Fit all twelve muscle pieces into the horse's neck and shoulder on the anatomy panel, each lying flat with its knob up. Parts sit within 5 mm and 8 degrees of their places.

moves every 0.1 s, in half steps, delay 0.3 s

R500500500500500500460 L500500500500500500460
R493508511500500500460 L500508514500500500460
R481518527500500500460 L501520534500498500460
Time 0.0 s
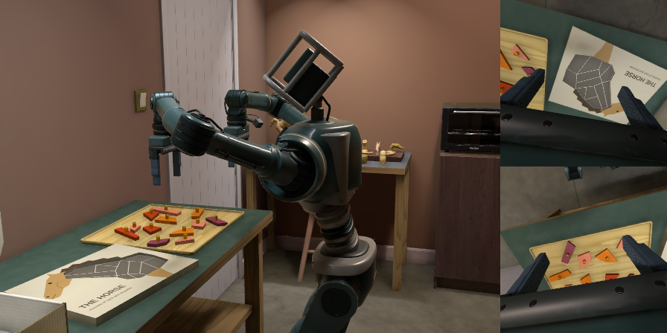C511 R491585714499600500466499406110e528542778 L442581635500600500466500406110e469539566

R470530544500500500460 L500532559500498500460
R461540556500500500460 L498542575500498500460
R456546562500500500460 L499548583500498500460
R454546565500500500460 L499548585500496500460e470496575
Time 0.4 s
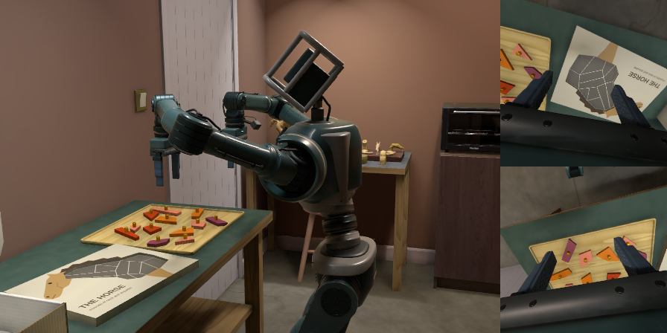C511 R488587718499600500466499406082e529544780 L442584640500600500467500406083e467539569

R454544565500500500462 L499548585500496500461e474498576
R456544564 L499548585e474506578
R456546562 L499550585502498502500e476512580
R456546562 L499548585502496502500
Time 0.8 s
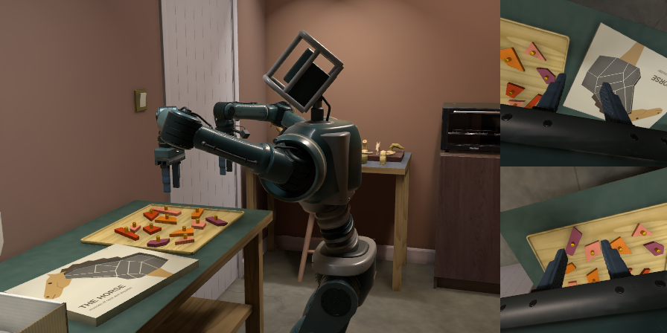C511 R478597732500600499466499406046e532551783 L442594659500600500469500405047e460538583

R454544565 L499548585
R454544565 L497548585500498500500
R456544562 L497548585500496502500
R456544562e489512495 L499548585
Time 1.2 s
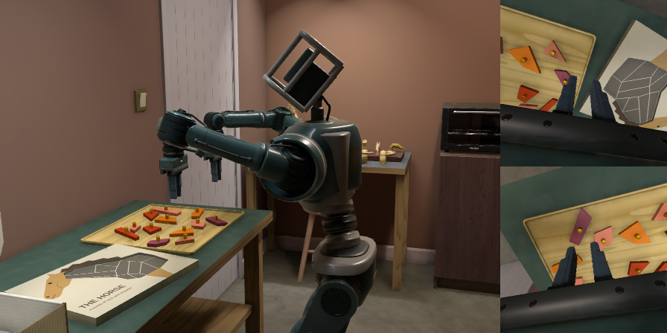C511 R469607746500600499466499406022e533557785 L442605677500600500471500404022e455541601

R456544562502500502500 L499548585502498502500
R454544563 L499548585502498500500e512534587
R456548560 L499550583500496500500
R458552560 L499554581
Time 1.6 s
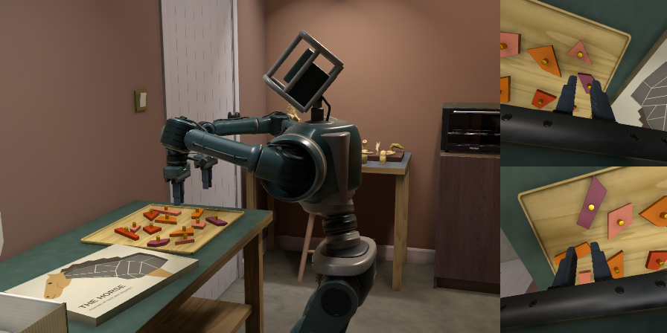C511 R459617760500600499466499406022e530561784 L442616696499600500473500404022e454547621

R468552547 L498554563502498502500
R483548524 L499552534
R493534507 L498538512
R498516500 L499518504
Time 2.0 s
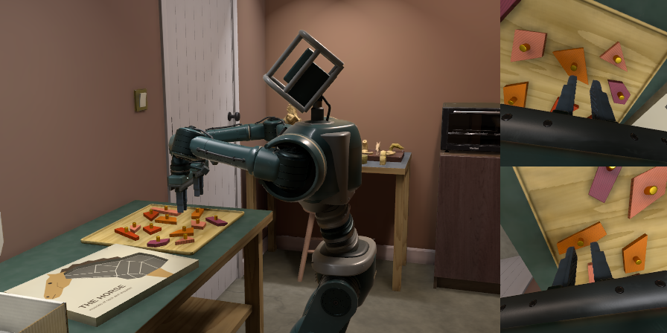C511 R449628774500600500466500406022e525566782 L442627714500600500475499403022e458556640

hold
R500500500 L500500498
L500500498
hold
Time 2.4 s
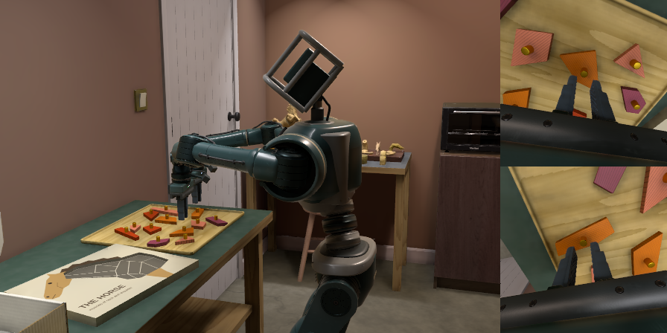C511 R448634775499600500466500406022e523570780 L441634717499600500476500403022e460562646

hold
R500508500 L502508500
R500520500 L502522500498500500500
R500532500 L502536500
R500540500498500502500 L502542500
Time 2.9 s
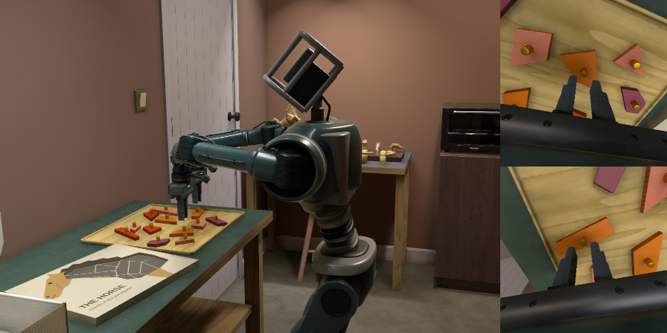C511 R448634776499600500466500406022e523570780 L441634717499600501476500403022e459562645

R500536500 L500536500
R500522500 L500524500
R500510498 L500512500
hold
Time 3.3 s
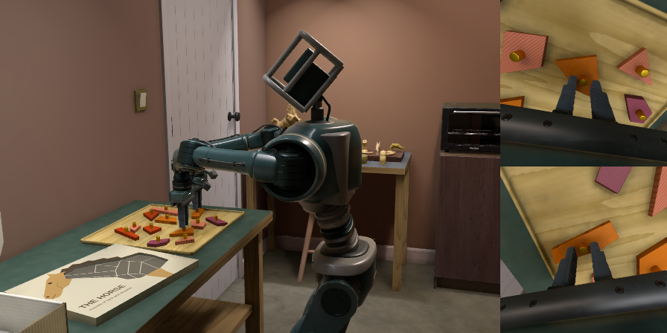C511 R448641776498600500466499406022e522573780 L442642717499600500476499403022e460566646

hold
R500500500500500500478 L500500500500500500478
hold
hold
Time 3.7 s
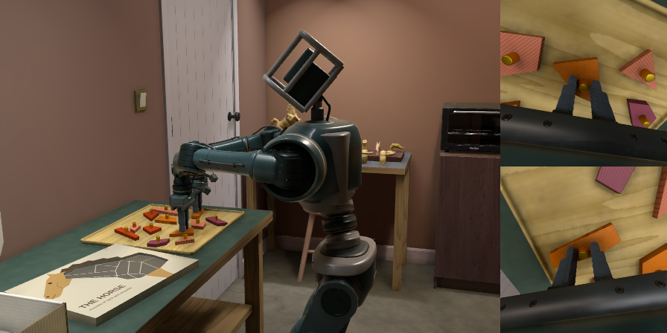C511 R448643775498600500466499406022e522575780 L442644717499600500476499403022e460568647

hold
hold
hold
R500474500 L500472500
